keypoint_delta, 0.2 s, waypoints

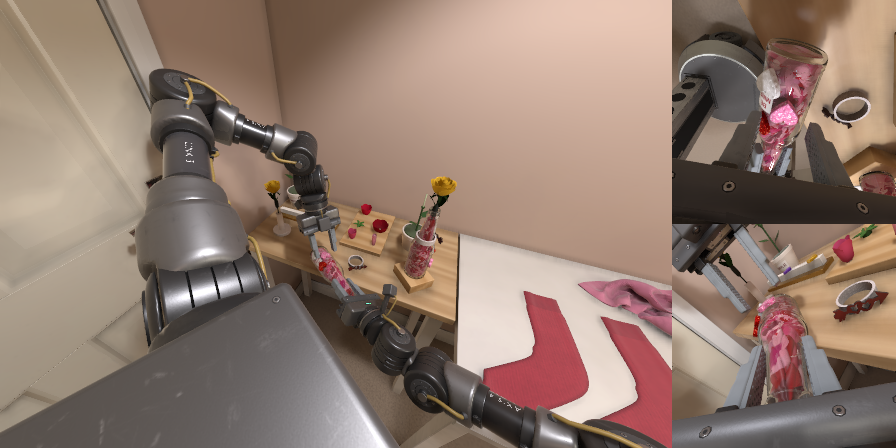R 18 516 374, -47 16 87, 83 42 37, 36. L -32 474 461, 17 94 -29, 88 -1 48, 45. Base. Head 54 39. Camera 568, 0 63 78, 100 0 0

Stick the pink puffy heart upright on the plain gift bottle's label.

R500500500507503503492496496 L500505502502498499502499498 B500500500
